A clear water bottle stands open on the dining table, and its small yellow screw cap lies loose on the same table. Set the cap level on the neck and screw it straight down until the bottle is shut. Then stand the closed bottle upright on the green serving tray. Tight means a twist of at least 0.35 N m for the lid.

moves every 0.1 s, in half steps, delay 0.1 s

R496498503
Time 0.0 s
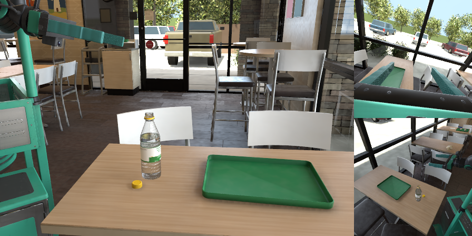C517 R463508429597521485487489401128e310451409

R500502504504500500500
R500506504513502502500
R498516504530506504500
R497524505549510505500
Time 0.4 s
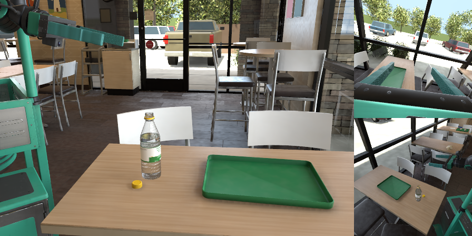C517 R463509429596522485486495401128e310451409

R497536505570516508500
R497546505586520512500
R496550507597528513500
R495552506598532514500e516496490
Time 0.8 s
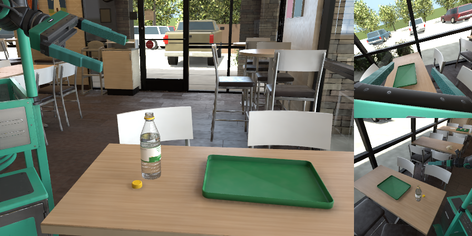C517 R462517430593535489473544414128e309452408

R495554506599538516500
R495554506598540518500
R496552507597544522500
R496552504596550523500
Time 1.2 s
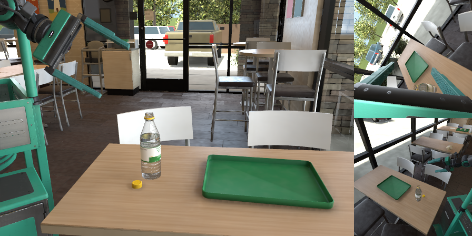C517 R462528430586551495449582473128e311451407

R495554506593554524500
R492554507589556527500
R494552508587560528500e549490500
R494552508583564531500
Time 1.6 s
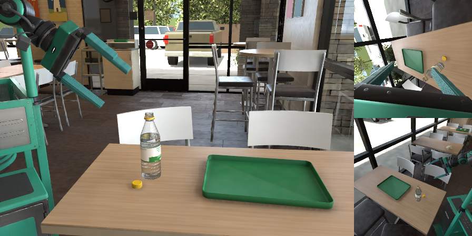C517 R461539431574567503440565547128e315450408

R494552508579566531500
R493552505577570534500
R493550505573572537500
R492548507571574538500
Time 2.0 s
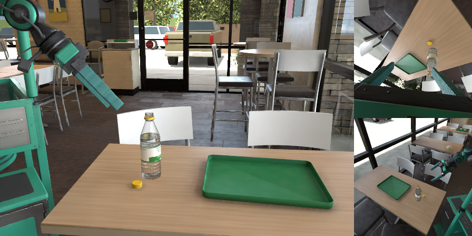C517 R460550432561579511467512594128e323449408

R492550507565578539500
R492548507562578542500
R494548508558580545500
R492548507554582548500
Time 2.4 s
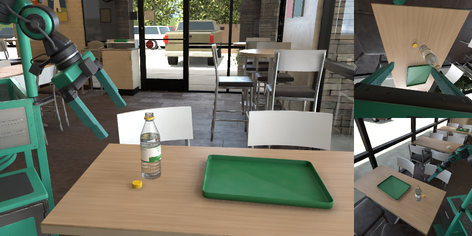C517 R458560433545587520526466590128e334447410

R492548507548582547500
R493546505543580548500
R492540507537574546500
R493534505531564540500
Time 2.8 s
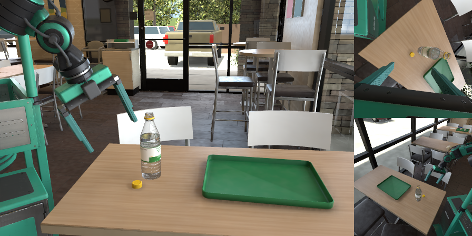C517 R457570434529592529581461544128e349447413

R493524505520544528500
R498516504512528520500
R498506504506516510500
R499502502503506504500
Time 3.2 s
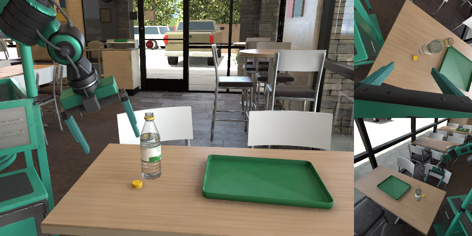C517 R456575434520592534596474514128e359448413

hold
hold
hold
hold
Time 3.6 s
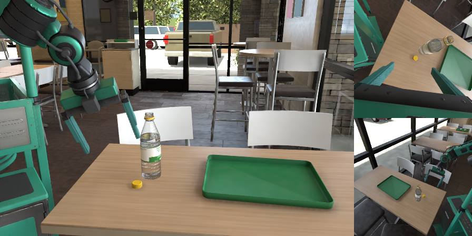C517 R456575434520592534596474512128e359448413

R498498504
R497496505
hold
hold
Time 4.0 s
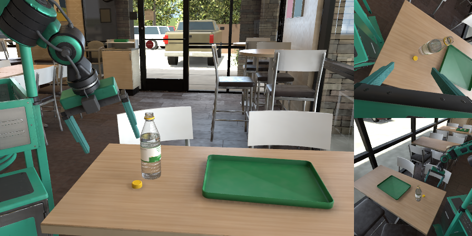C517 R456575434520592534596474513128e359448413

R500502504501504503460
R510516516503520508460
R523536530508538515460
R537566546513560522460e603524523
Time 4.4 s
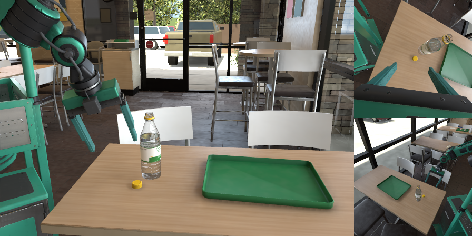C517 R457577436520592534597478503093e361449414

R545590554516574526472e623534531
R539600551512568524500
R532598539511554519500
R518578522506532510500
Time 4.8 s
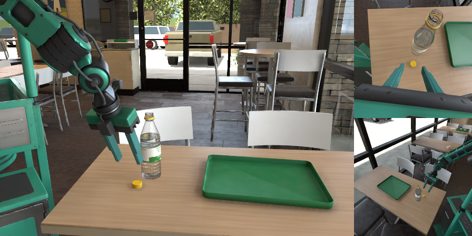C517 R466595446519592533590497458060e379454420

R507554508
R499524502
hold
hold
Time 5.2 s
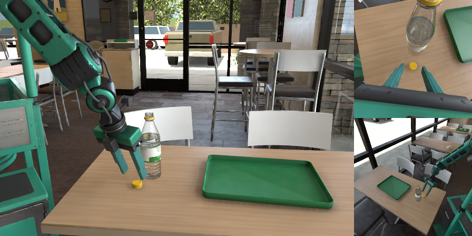C517 R467605447519592533586500449060e390459422

hold
R503512508500500500488
R506524514501498498500
R507532517
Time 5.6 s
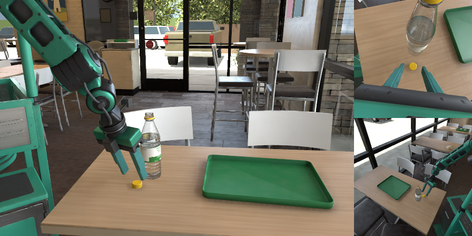C517 R468607448519592534586500449060e391459422

R504532513
R504526509
R502516505
R501506503
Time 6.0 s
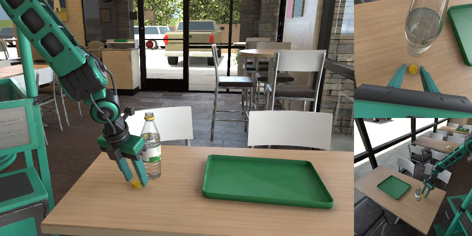C517 R469613450520592534587500450048e397462424

R499502502
hold
R497498501500500500460
R499498502500500500460
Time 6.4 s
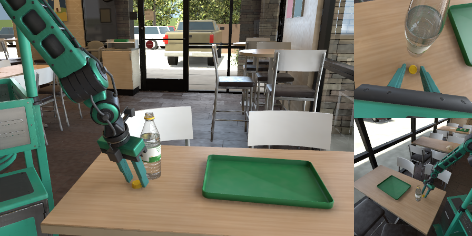C517 R469614450520592534587500450048e398463424

R499498502500500500460
hold
hold
R499500502500500500469
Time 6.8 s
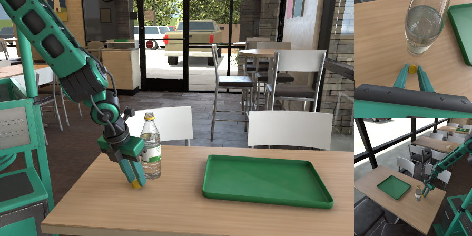C517 R469613450520592534587500450031e398463424

hold
hold
hold
hold
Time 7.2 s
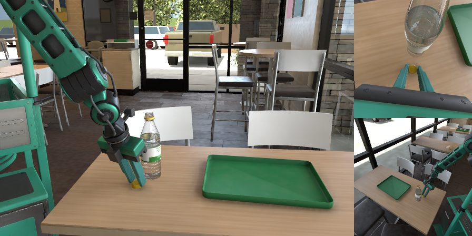C517 R469614450520592534587500450030e398463424

hold
R498484504
R498464504
R498432504501500498500e470482489
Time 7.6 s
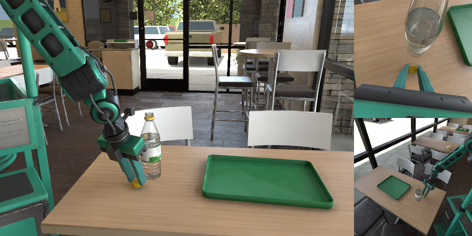C517 R469612450520592534587500450030e397462424

R500406504503500499500
R504382511506500496500
R505372516509500496500
R508366520512500495500
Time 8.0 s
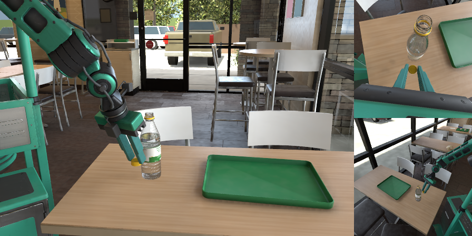C517 R470592451522590537586500450030e384456421

R511370523513500493500
R510380525513498493500
R508392524512498495500
R506420519509500496500
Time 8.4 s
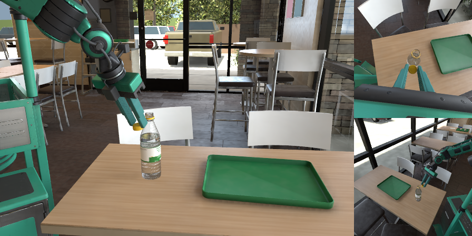C517 R472566456526586544587500450030e369450417

R504450513506500496500
R503476508
R500492504
hold
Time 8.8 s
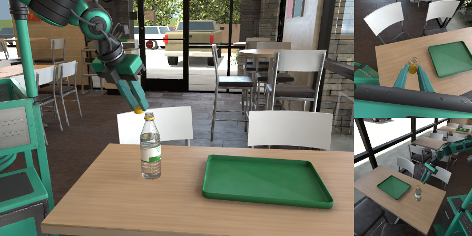C517 R473557457527584547587500450030e364449415

hold
hold
hold
R510504512506500496500
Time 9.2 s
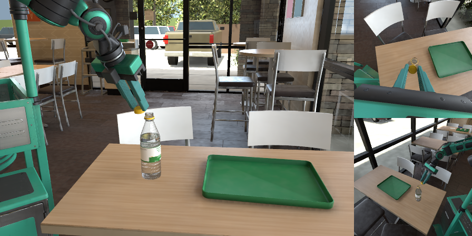C517 R472557457527584547587500450030e364449415

R518508522513502493500
R522514531513502493500
R521510535510500494500
R517510533
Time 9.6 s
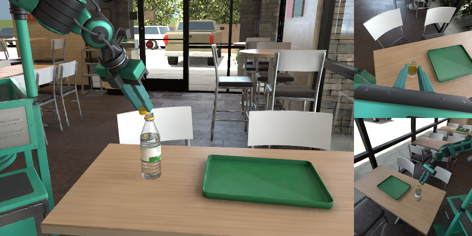C517 R476559462531579553586500449030e367450416

R513502527501500498500
R509500518491500504500
R505502512482500509500
R501504507475500514500e528510521
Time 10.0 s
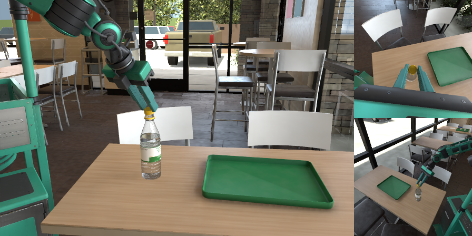C517 R479560466529581551586500450030e371451417

R499506506472500515500
R500506504476500512500
R499504502482500509500
R497504501490500506500
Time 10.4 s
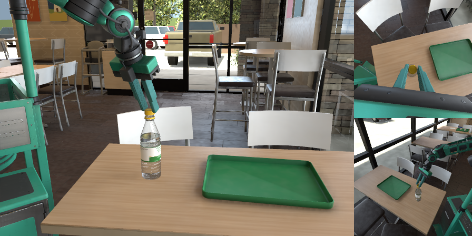C517 R479561467521591536586500450030e374452422

R496504498
R496504498
hold
hold
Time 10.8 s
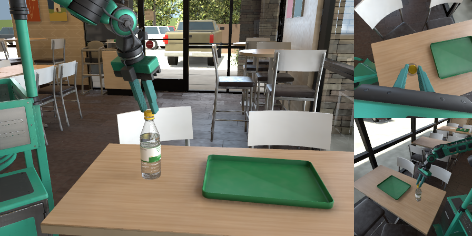C517 R479562466520592534587500450030e375452422

hold
R499500502498500499514
hold
hold
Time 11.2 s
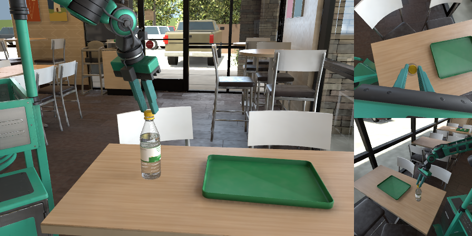C517 R479562466520592534587500450030e375452423

hold
R498494504498496499500
R498486504497490496500
R498480504493474492500
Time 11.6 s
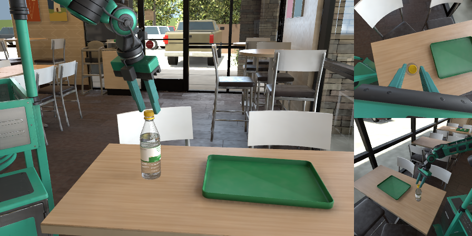C517 R479561466520592533587499451044e374452423

R499480502487456487500
R499486502482436482472
R499492502478422478500
R499498502476410477500
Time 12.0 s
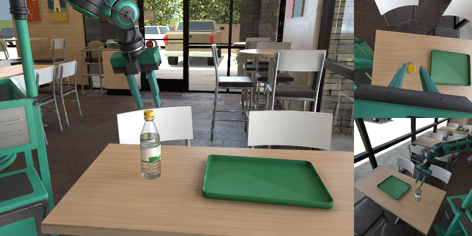C517 R479558466518593531598486485044e374452423

R496500503475400474500
R498502499474400476500e522510518
R497502501474396476500e521510520
R498500504476396477500e524510519
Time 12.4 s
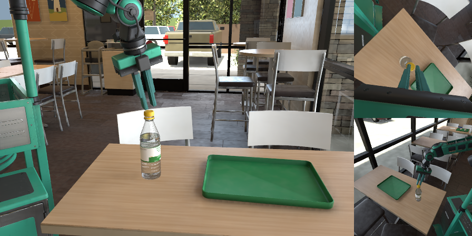C517 R478558466515595526580473554016e375453425

R500500500477396479500
R497500501479396480500
R497500501479396483500
R497498501479398483500
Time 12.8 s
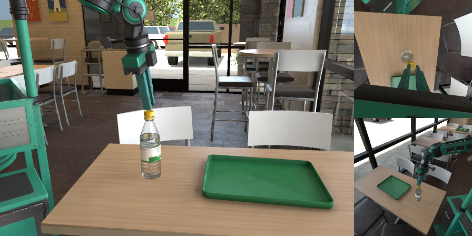C517 R478558466512597521517477596016e376454429

R499500502480396486500
R497498501482394487500e523512525
R498500499481396488500
R496498503483394489500
